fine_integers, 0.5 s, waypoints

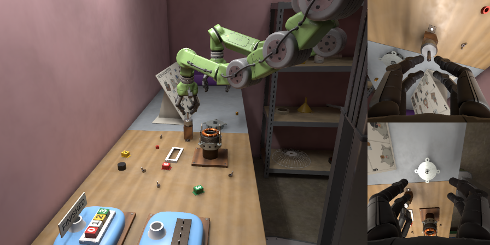R 449 -331 205, 0 0 -100, -99 -11 0, 83, tips 18 -50 146, 18 49 146, -18 50 146, -18 -50 146. L 561 -185 136, 10 -22 -97, 92 40 0, 19, tips 18 18 147, 18 -18 146, -18 -18 146, -18 18 146. Base. Camera 214 987 563, 28 -89 -37, -96 -28 -4
44915,-33058,20507,-23345,20968,51,8312,1828,-4976,14619,1842,4936,14636,-1842,4977,14643,-1842,-4984,14647,56085,-18490,13607,16076,24509,-1967,1947,1842,1791,14657,1842,-1756,14643,-1842,-1787,14644,-1842,1773,14642,0,0,0

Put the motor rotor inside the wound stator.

44923,-33082,20498,-23345,20968,55,7823,1828,-4476,14619,1842,4636,14636,-1842,4677,14643,-1842,-4684,14647,56070,-18534,12776,16066,24489,-1968,1635,1842,1491,14657,1842,-1556,14643,-1842,-1588,14644,-1842,1573,14642,0,1,2
